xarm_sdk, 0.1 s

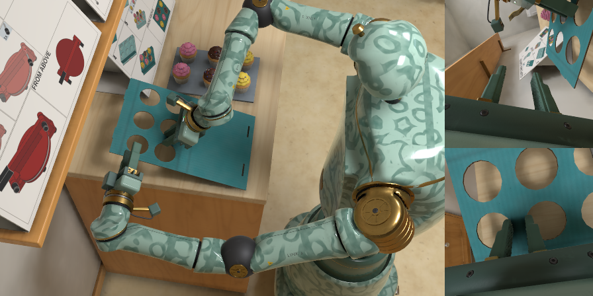R 580 -43 87, 61 0 -79, 0 -100 0, 21. L 636 86 210, 0 -100 0, 51 0 -86, 40. Base. Camera 354 730 1326, 5 -52 -85, -99 -14 2
right.set_servo_cartesian([580.2, -42.7, 86.8, -180.0, -37.9, 0.0])
right.set_gripper_position(159)
left.set_servo_cartesian([635.7, 86.2, 209.9, -90.2, 30.6, -179.9])
left.set_gripper_position(308)
base.move(0.0, 0.0, 0.0)

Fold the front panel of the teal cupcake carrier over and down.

right.set_servo_cartesian([551.4, -42.6, 113.3, -180.4, -44.5, 0.1])
right.set_gripper_position(138)
left.set_servo_cartesian([636.2, 86.4, 209.4, -90.1, 30.5, -179.9])
